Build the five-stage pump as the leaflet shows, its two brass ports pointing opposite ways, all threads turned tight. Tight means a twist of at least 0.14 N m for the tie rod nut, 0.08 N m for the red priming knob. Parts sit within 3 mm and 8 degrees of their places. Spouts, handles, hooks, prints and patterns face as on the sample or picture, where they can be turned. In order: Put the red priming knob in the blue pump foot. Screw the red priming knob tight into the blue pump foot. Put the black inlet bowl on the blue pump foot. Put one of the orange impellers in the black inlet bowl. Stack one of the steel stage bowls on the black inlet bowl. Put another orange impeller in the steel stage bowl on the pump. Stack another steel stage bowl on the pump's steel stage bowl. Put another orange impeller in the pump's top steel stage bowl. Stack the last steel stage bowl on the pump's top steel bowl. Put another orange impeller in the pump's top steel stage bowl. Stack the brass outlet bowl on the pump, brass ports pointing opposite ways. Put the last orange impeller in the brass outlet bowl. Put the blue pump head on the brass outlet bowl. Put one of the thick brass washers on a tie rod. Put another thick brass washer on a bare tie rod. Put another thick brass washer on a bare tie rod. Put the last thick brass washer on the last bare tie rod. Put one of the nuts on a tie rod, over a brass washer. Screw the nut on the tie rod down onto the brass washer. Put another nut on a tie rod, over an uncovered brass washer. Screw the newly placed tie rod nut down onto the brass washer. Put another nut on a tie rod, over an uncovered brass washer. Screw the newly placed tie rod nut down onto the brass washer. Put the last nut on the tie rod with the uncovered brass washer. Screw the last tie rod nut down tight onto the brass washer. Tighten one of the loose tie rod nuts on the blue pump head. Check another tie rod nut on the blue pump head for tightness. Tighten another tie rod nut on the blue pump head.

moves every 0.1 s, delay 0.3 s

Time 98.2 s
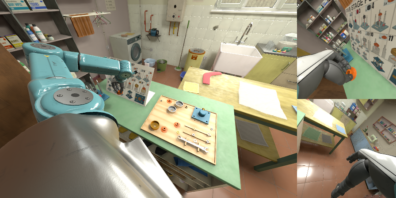C545 R631582193500600500592500539096t515488623i521606624m504606625e573541120 L445612385499600499584500446013t514466624i524438625m506438625e409538335 E553545

L448487520
L448487520500499500500
L448488520501498501500
L448488520
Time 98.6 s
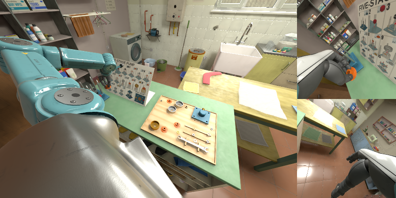C545 R631582193500600500592500539096t515488623i521606624m504606625e573541120 L422606394499600500585500448013t514466624i524438625m506438625e402532326 E553545

L450488519500499500500e498505498
L454490518500499500500e501506503
L468500513e503506506
L482509507
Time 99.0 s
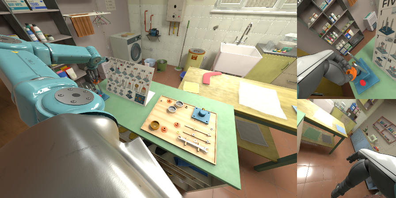C545 R631582193500600500592500539096t515488623i521606624m504606625e573541120 L400601402499600500586501449013t514466624i524438625m506438625e400530323 E553545

L493508503
L498503501
L500501500
hold
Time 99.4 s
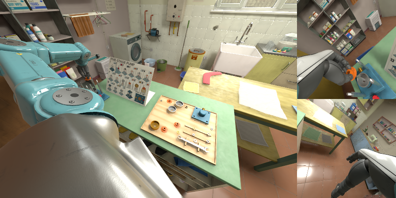C545 R631581192500600500592500539096t515488623i521606624m504606625e573541119 L386600408499600499587500450013t514466624i524438625m506438625e401532325 E553545

hold
hold
hold
L500508500500496500500
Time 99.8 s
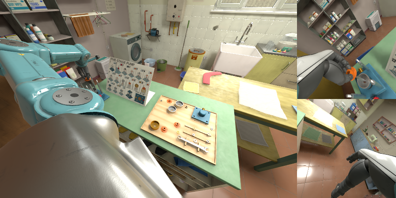C545 R631581192500600500592500539096t515488623i521606624m504606625e573541120 L385601408499600500587501450013t514466624i524438625m506438625e401533325 E553545

L500517499500493500500
L500522499500493499500
L500520499500495499500
L500515500500497500500
L500510500
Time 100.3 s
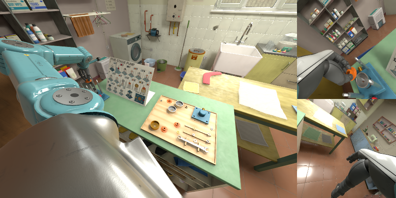C545 R631581192500600500592500539096t515488623i521606624m504606625e573541120 L385606408499600500590501456013t514466624i524438625m506438625e402534327 E553545

L500509500
L500510500
L500515500
L500521500
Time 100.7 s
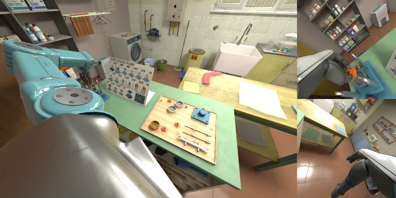C545 R631581192500600500592500539096t515488623i521606624m504606625e573541120 L385612408500600500591500459013t514466624i524438625m506438625e404536329 E553545

L500524500
L500524500
L500522500
L500518500
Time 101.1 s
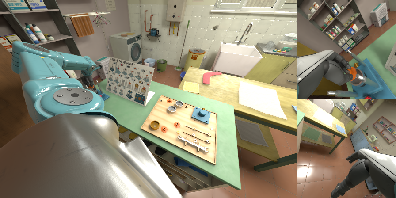C545 R631581192500600500592500539096t515488623i521606624m504606625e573541120 L385619408500600500591500459013t514466624i524438625m506438625e406537331 E553545

L500510500
hold
L500500500
hold
